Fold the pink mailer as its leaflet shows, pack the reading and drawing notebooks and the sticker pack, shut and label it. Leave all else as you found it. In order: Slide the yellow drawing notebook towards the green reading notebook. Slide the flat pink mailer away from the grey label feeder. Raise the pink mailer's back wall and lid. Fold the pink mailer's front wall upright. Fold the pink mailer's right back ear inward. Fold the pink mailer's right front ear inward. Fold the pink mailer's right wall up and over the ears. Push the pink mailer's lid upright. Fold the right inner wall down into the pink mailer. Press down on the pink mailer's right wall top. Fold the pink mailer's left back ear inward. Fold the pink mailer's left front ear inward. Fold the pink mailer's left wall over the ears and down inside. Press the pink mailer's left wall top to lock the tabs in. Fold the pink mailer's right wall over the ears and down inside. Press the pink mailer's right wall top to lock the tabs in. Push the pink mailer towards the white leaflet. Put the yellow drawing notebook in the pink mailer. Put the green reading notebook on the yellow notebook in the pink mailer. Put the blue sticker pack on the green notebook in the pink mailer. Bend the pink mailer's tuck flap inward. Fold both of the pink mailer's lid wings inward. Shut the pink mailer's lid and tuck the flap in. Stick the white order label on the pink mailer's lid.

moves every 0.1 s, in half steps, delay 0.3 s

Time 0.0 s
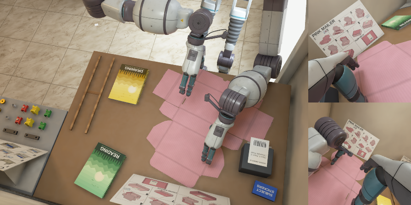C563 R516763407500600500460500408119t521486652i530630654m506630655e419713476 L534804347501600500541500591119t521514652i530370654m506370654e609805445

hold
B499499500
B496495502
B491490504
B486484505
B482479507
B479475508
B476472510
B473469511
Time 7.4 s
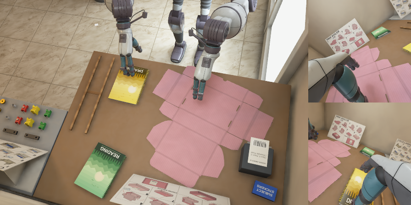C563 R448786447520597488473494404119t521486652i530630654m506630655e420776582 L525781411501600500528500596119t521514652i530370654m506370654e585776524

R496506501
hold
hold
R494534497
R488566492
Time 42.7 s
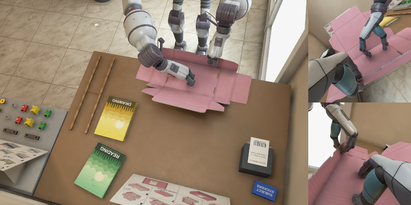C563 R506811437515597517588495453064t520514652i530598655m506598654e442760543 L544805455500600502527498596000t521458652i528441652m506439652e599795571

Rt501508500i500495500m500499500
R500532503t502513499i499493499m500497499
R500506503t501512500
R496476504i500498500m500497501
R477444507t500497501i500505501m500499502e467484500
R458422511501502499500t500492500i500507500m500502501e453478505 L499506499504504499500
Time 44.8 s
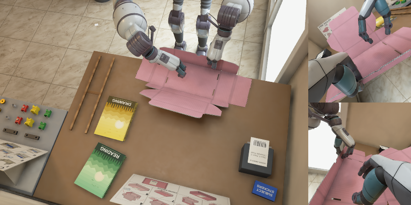C563 R494793440515597520584498446060t521518653i530598654m506598654e430757545 L544805453502600508535492593000t521458652i527440652m506439652e600793565

R466498498506538497500 L494514476
R465500497506538497500 L499524493
R468498497506538497500 L500520500
R468500497506538497500 L501520501
R466498493504538499500 Lt504477492i503511495
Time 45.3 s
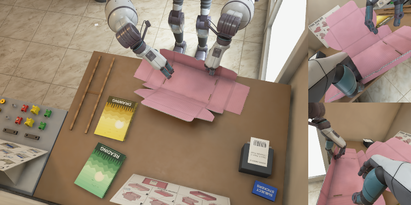C563 R483790440524595518561500421060t521518653i530598654m506598654e422760554 L542806445504599513540487591000t520459652i526441652m506439651e599790554

R468500494504538499500
R466498496504538499500
R466498496506538497500
R468496494506538497500
R468496494507536499500
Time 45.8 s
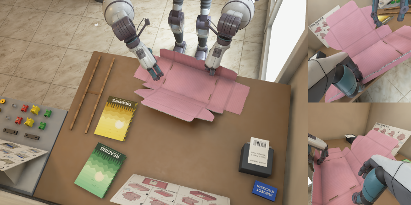C563 R475789439532594513529503404060t521518653i530598654m506598654e419764562 L542806445504599512540487591000t522459652i531441652m506440651e599790555

R466498496506536500500
R465498494504538499500
R466498496504538499500
R468496494507538499500
R469496496507538499500
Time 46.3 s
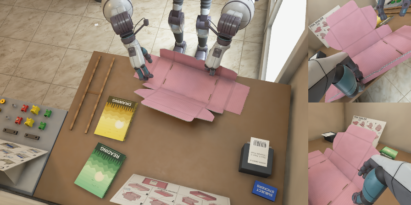C563 R466788438537593506495508401060t521518653i530598654m506598654e418767567 L542806445504599512540487591000t522459652i531441652m506440651e599790555

R471498494504534499500
R480500496503522500500
hold
hold
hold
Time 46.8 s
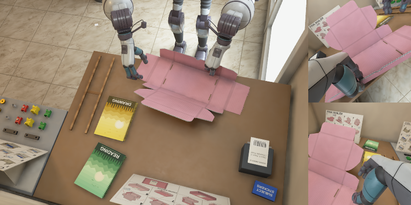C563 R458786437540592497462514408060t521518653i530598654m506598654e420770569 L542806445504599512540487591000t522459652i531441652m506440651e599790555

hold
hold
R499504496
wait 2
R500502497
hold
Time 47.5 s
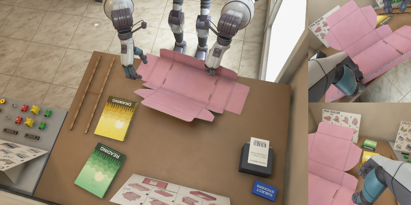C563 R457786437539592497461514409060t521518653i530598654m506598654e420770569 L542806445504599512540487591000t522459652i531441652m506440651e599790555

R497508497500502500500t500503500i500498500m500498500 L497520503504502499500
R482540501500510500500t500506500i500495500m500495500 L496520498510508496500
R469576501500518500500i500492500 L494522497516514494500
R479592489500518500500t500504500i500495500m500495500 L493524495519518494500
R504582472500512500500t500503500i500495500m500495500e527516497 L493524495519516494500
R533558465t500503500i500497500m500495500 L496524498513510496500
R551534470t500503500i500497500
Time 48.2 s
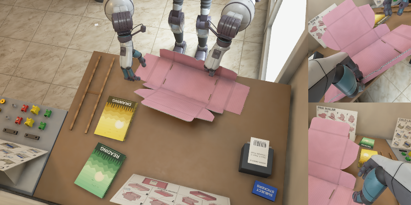C563 R454794437539592494455514412051t522523653i530594654m506594654e421772573 L542806445507598517544482588000t523459652i531441652m506440651e599788550

R551514491m500499500
R543506518498498504500t500509498i500494499m500497499
R532504538497494506500t500501500i501500500m499500500
R528498545498492504500t500504500i500497500m500499500 L500522506
R535490541500494506500t500497501i500502501m500501501
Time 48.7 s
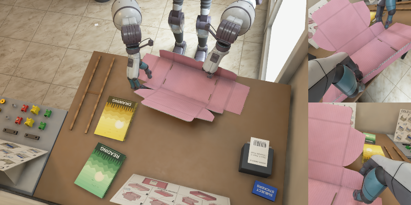C563 R462807431539592493450514414042t522527653i530588654m506589654e429776570 L541806444510597524549474583000t523460652i531441652m506441651e598786544

R544480530500500506500
R552478515501508504500i500501500
R555480501507516502500
R553482490511524498500t500499500e547500462
R550484484512530495500i500498500e539490451
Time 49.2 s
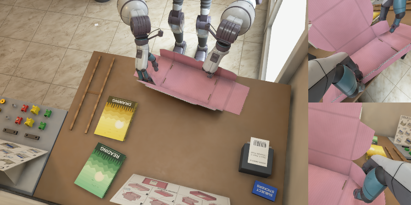C563 R471805442534594492453510412039t522529653i530589655m506588655e430780577 L541806444510597524549474583000t523460652i531441652m506441651e599786545

R543492479510534496500e526482449
R536500478510534496500e521480451
R532502476509534495500i501498499e519478453
R529504476507536493500e519478456
R529506476506536492500e522480459
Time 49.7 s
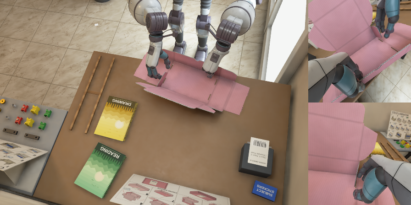C563 R484801441534593491434517427040t522528653i529589655m506588655e440779568 L541806444510597524549474583000t523460652i531441652m506441651e598786545

R525506474506534492500e534488463
R521510473505534490500e547496471
R518512473503534489500e552498477
R517514471502534487500e552498480
R515512472502532487500i500501501
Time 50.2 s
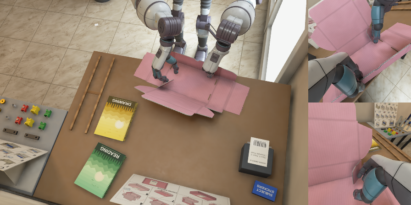C563 R492801435537592485416526453039t522528653i530587654m506588655e447774557 L541806444510597524549474583000t523460652i531441652m506441651e598786545

R508510482502520493500
R503498494
R503466519i499500500e480498502
R505434541e471500507
R502424558500504503500e477506516
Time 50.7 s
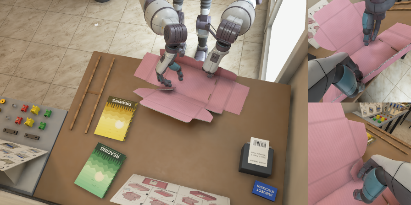C563 R496803428541588476410537478040t522528653i530588655m506588655e459774552 L541806444510597524549474583000t523460652i531441652m506441651e598786545

R495436572500510506500e482514525
R484464583498518513500
R472490588496524517500
R471504578498524515500e508536553
R476506563499520514500e573550566
